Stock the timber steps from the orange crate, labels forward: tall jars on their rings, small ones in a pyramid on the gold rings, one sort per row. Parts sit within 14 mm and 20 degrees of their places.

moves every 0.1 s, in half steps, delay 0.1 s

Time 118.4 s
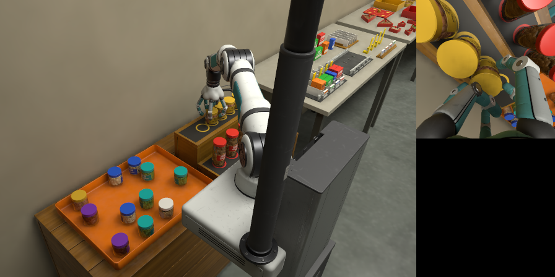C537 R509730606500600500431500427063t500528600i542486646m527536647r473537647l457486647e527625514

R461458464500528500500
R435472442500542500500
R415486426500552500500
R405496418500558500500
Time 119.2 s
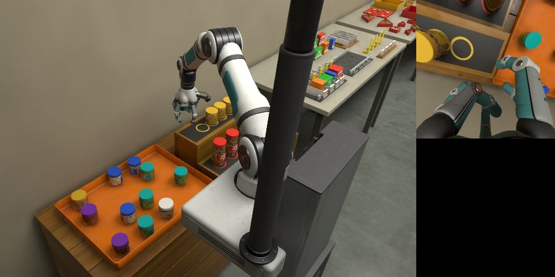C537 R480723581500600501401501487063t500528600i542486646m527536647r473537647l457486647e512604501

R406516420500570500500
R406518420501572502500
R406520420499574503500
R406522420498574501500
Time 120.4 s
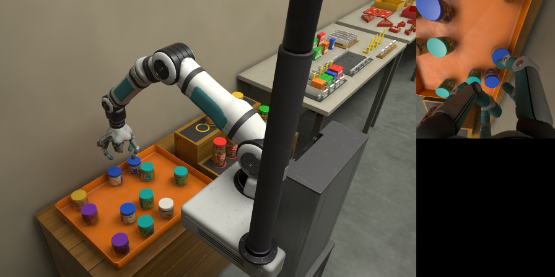C537 R416738528501600500497500600063t500528600i542486646m527536647r473537647l457486647e478611479

R410530422499566503500
R410532422499564503500
R411534424501562502500
R419534431500554500500
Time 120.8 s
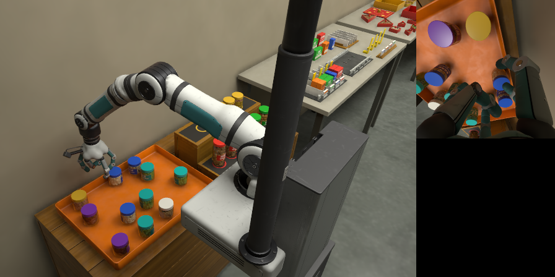C537 R395746510501600500546500589063t500528600i542486646m527536647r473537647l457486647e467623471

R429532439498546501500
R450528457499532503500
R472520475499520503500
R490508490501510502500
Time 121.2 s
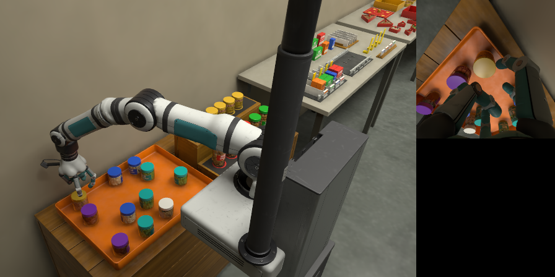C537 R379753497501600500573499568063t500528600i542486646m527536647r473537647l457486647e461640464

hold
hold
R503498501
hold
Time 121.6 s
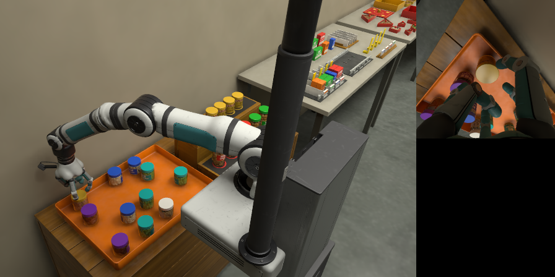C537 R377755496501600500576499565063t500528600i542486646m527536647r473537647l457486647e460642463

R504500500498502501500
R509516504498508501500
R514532508500514500500
R513540507500510500500
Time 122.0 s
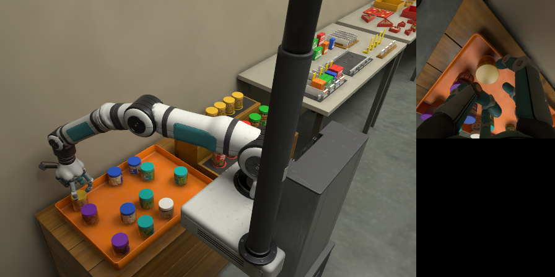C537 R377757496500600499578500562063t500528600i542486646m527536647r473537647l457486647e460644463

R505538502
R504530500501500502500
R503522501
R503512501
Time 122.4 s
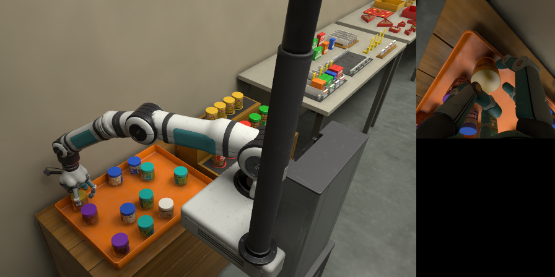C537 R379765497500600499581500559063t500528600i542486646m527536647r473537647l457486647e460650464

R502504499
R503500498
hold
hold
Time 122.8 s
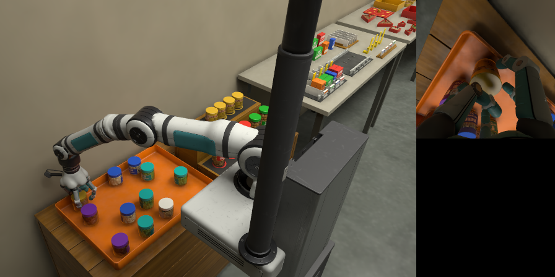C537 R379767497500600500581500559063t500528600i542486646m527536647r473537647l457486647e460653464

hold
hold
hold
R504498502
R506498503
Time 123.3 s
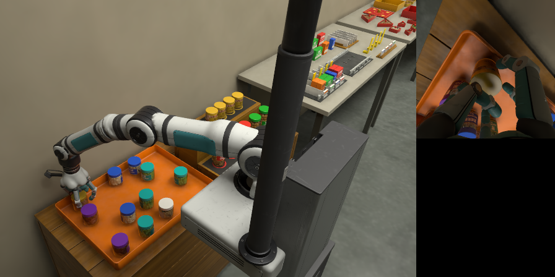C537 R379767497500600500581500559063t500528600i542486646m527536647r473537647l457486647e460653464

hold
hold
hold
hold
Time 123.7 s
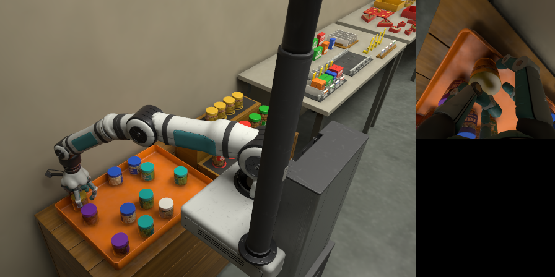C537 R379768497500600500581500559063t500528600i542486646m527536647r473537647l457486647e460652464

Ri490503501m494492500r506492500l511504500
hold
Ri490504500l511504500
Ri492503499l507502499
Ri487504498l511503499
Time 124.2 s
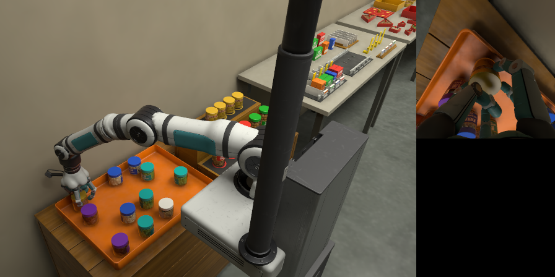C537 R379768497500600500581500559051t500528600i535488648m522530647r478530647l465489647e460652464

Ri487504497m499498499r501499500l514503497
Ri485503497m498497499r502498500l514502497
Ri483503494m497495498r503497499l518502494
Ri482503493m497494498r503496498l519501493
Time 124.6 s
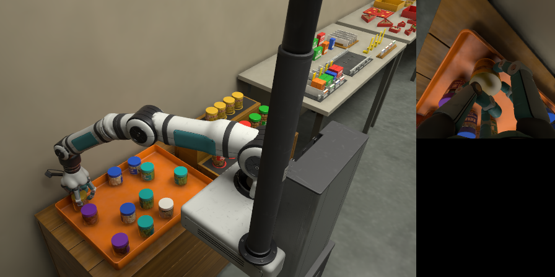C537 R379767497500600500581500559051t500528600i534490648m521529647r479529647l466490648e460652464

Ri481502493m496494498r504495498
hold
hold
R503474501500496500500
R506450503500492500500
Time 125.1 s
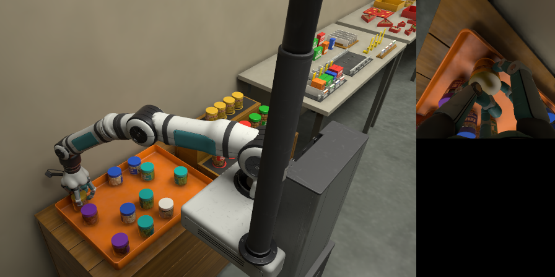C537 R379767497500600500581500559048t500528600i534489648m520528647r480528647l466489648e461652464

R523432517501480502500
R546430533500464500500
R567430554500452500500
R583438566500444500500
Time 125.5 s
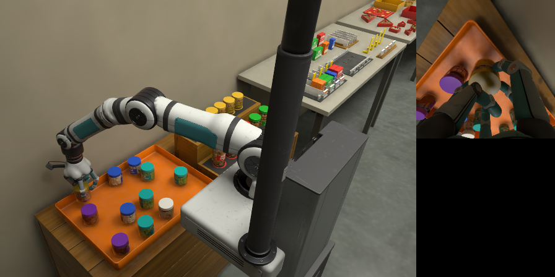C537 R384755501500600500570500571048t500528600i534488648m520527647r480527646l466488648e462635466

R591446572499440498500
R594452573499438498500
R595456575500434500500
R595458575502430499500
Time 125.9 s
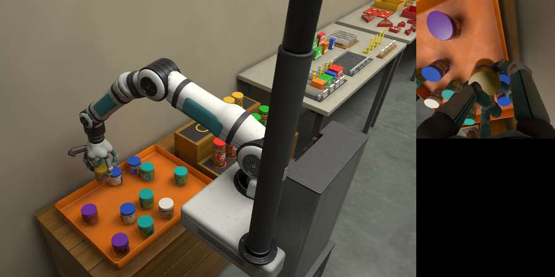C537 R403743516500600499532501595048t500528600i534488648m520527647r480527646l466488648e472617474

R598460576501430497500
R598462576499428498500
R596464577500428500500
R596466577502428499500
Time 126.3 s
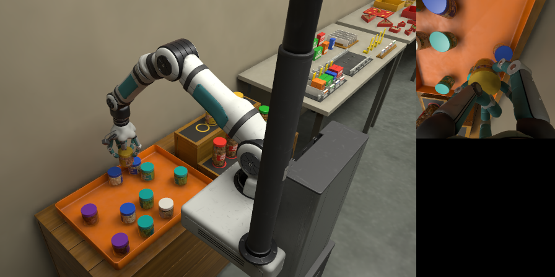C537 R424735533500600499479501598048t500528600i534488648m520527647r480527646l466488648e483606482

R598468576502426499500
R598468576499426498500
R599470577499426498500
R599472577502426499500
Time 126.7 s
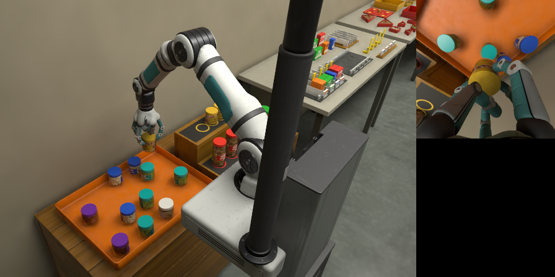C537 R446728550500600499430500572048t500528600i534488648m520527647r480527646l466488648e495600489

R596472577502428499500
R598472576500430500500
R599476577500432500500
R599478577502434499500
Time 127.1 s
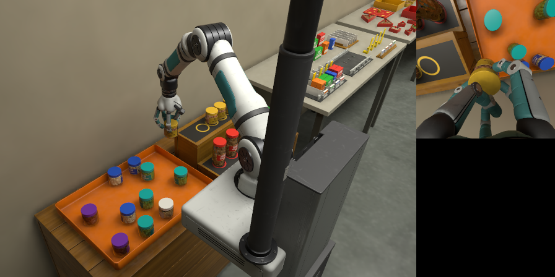C537 R467722568500600499403500524048t500528600i534488648m520527647r480527646l466488648e507599496

R598480576502436499500
R594482573502440499500
R581490562502450499500
R563498547502462499500
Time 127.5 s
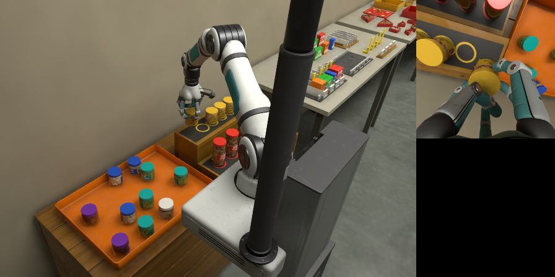C537 R489718585500600500403500476048t500528600i534488648m520527647r480527646l466488648e517602503

R536512528500472500500
R516526512500480500500
R505534502502484499500
R503532498502484499500
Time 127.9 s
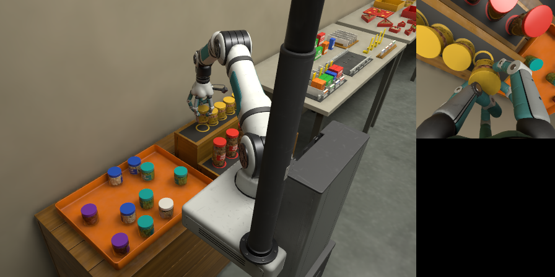C537 R498722593500600499411499454048t500528600i534488648m520527646r480527646l466488648e522608507

R501520497
hold
hold
hold
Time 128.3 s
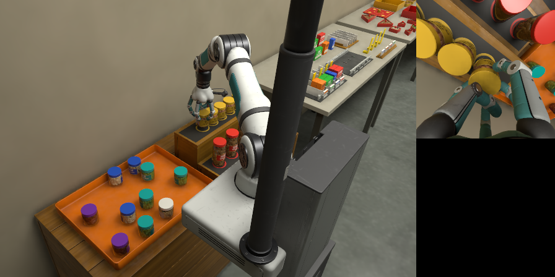C537 R498726593500600500415500448048t500528600i534488648m520527647r480527646l466488648e521611508

R501498497
hold
R500498496
R497498495
hold
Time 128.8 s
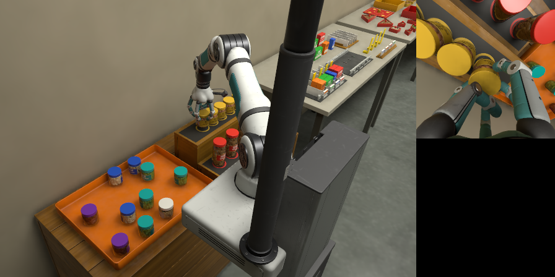C537 R498727593500600500415500448048t500528600i534488648m520527647r480527646l466488648e521611508

hold
hold
R504510500500494500500
R506522503500492500500
R505520502500494500500
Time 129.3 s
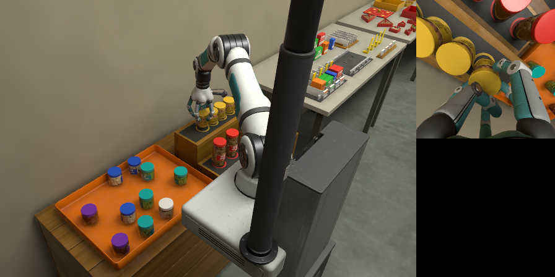C537 R498728593500600500416500446048t500528600i534488648m520527647r480527646l466488648e521612509

R502510499
R501504497
hold
hold
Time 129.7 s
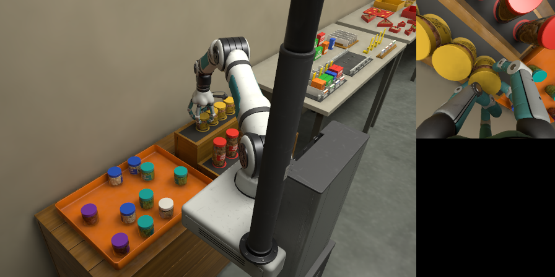C537 R499731593500600500417500444048t500528600i534488648m520527647r480527646l466488648e521614510

Ri510497500m507509500r493509500l489496500
Ri512496500m506508499r494508499
Rl490497499
Rm504506500r496506500l492498500
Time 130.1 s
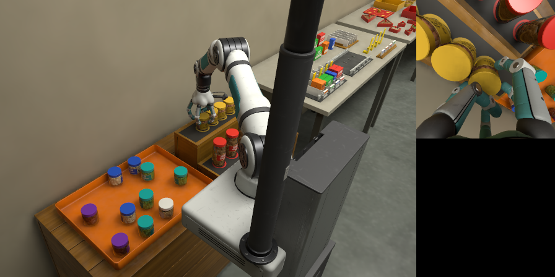C537 R499731593500600500417500444058t500528600i541486648m525533646r475533646l459486648e521614510

R501498497i500500499m502503500r498503500l498500499
Ri498501499m501501501r499501501l501501499
hold
Ri499501499
Rm499500500r501500500
hold
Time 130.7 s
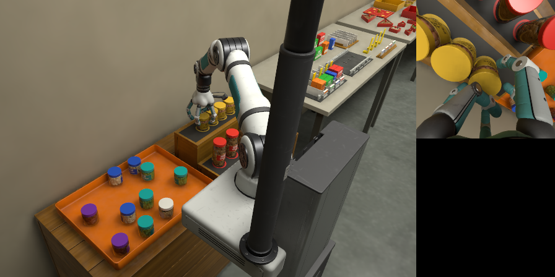C537 R499732593500600500417500444063t500528600i543486647m527536647r473536647l457486647e521614510

hold
R501474497
R499452494502496499500
R493448476503490501500
R484458452500486500500
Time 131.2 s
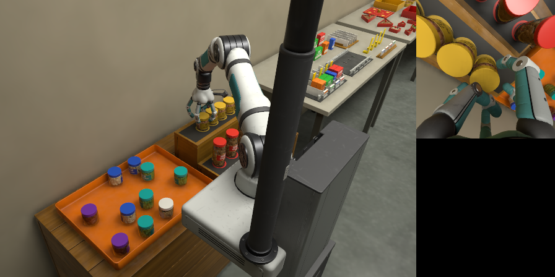C537 R499727593500600500418500443063t500528600i543486647m526537647r474537646l457486647e521611508

R472472426500480500500
R463488406500476500500
R461500398500474500500
R463508397498472501500
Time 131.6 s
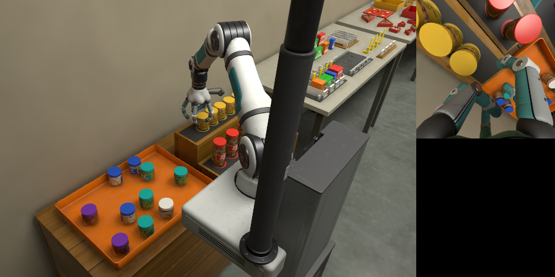C537 R493721578500600501427501432063t500528600i543486647m526537647r474537646l457486647e519597500

R464514399498470501500
R464516399500470500500
R462518400499470498500
R462520400497470499500
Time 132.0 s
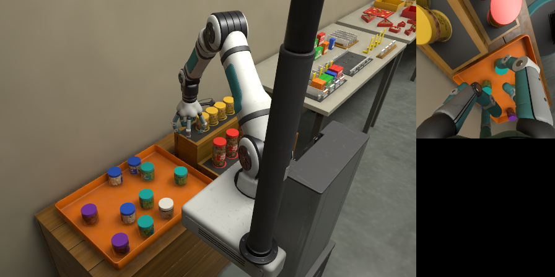C537 R484724556500600501444501417063t500528600i543486647m526537647r474537646l457486647e514588490

R465522401498468501500
R465522401501468502500
R463524402500468500500
R465526401498468501500
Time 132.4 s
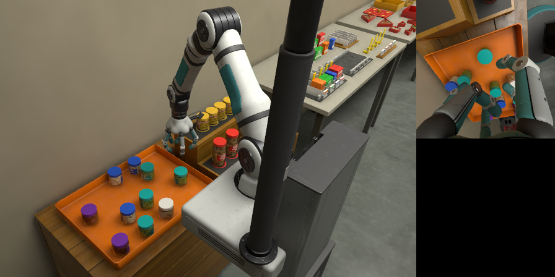C537 R476729534500600501466501406063t500528600i543486647m526537647r474537646l457486647e509584482

R464526403498468501500
R464528403498468501500
R465530402498470501500
R466530404500470500500
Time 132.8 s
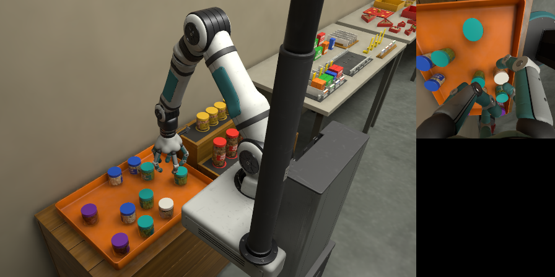C537 R467735512500600500490500400063t500528600i543486647m526537647r474537646l457486647e500583475

R465530405500470500500
R465532402498472501500
R466534404498472501500
R466536407499472503500
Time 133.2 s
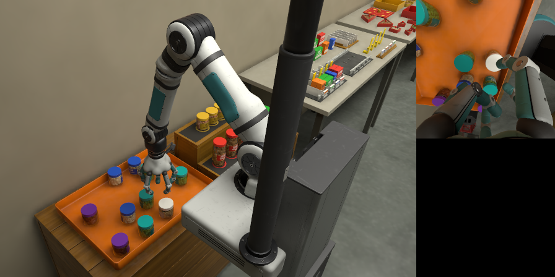C537 R459743490500600500513500401063t500528600i543486647m526537647r474537646l457486647e490585467

R468538410499476503500
R473536419498480501500
R479532443498484501500
R488524466498490501500
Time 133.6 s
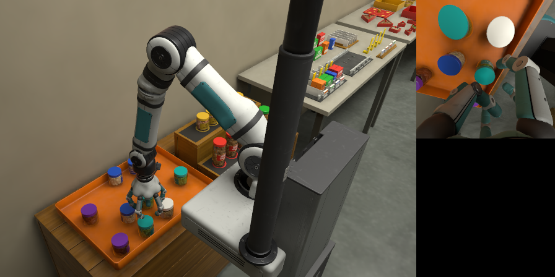C537 R452751470500600500531500405063t500528600i543486647m526537647r474537646l457486647e479591458

R497512486498496501500
R502502496
hold
hold
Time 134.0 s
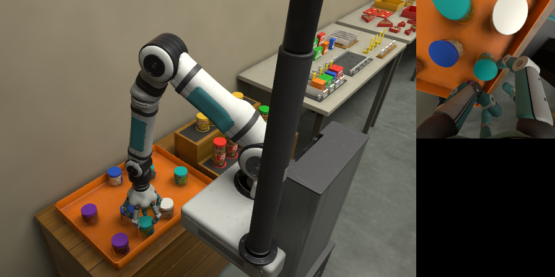C537 R450755466500600500536500407063t500528600i543486647m526537647r474537646l457486647e476594456

hold
hold
hold
R502498503
hold
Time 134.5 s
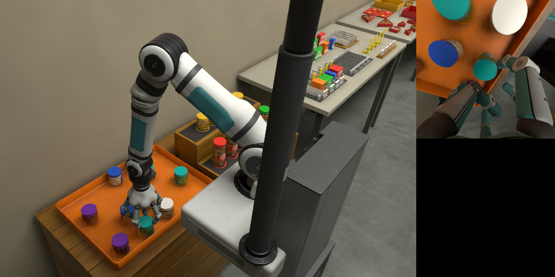C537 R450755466500600500536500407063t500528600i543486647m526537647r474537646l457486647e476594456

R503498501
hold
hold
R504524502
R502550503
